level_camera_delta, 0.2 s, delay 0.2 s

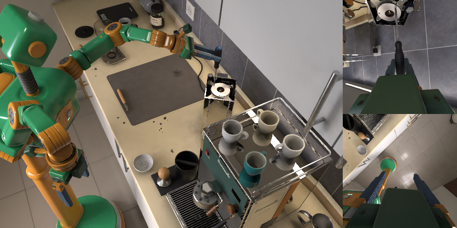R -249 833 419, 0 100 0, -32 0 -95, 80. L 168 856 966, 93 36 2, -3 1 100, 24. Camera 1262, 0 78 63, 100 0 0

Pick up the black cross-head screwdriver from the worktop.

R502500500 L501504499499488501476
